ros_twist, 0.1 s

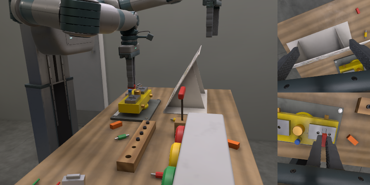R 430 -49 148, -1 1 -100, 20 -98 -1, 11. L 707 218 338, 0 0 -100, 0 -100 0, 128. Base. Camera 915 -899 387, -45 85 -27, 89 46 -4

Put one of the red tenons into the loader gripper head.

right_twist: {linear: {x: -0.002, y: -0.002, z: -0.046}, angular: {x: 0.00, y: 0.00, z: 0.00}}
right_gripper: {position: 0.000}
left_twist: {linear: {x: 0.000, y: 0.000, z: 0.000}, angular: {x: 0.00, y: 0.00, z: 0.00}}
left_gripper: {position: 0.128}
cmd_vel: {linear: {x: 0.000, y: 0.000}, angular: {z: 0.00}}
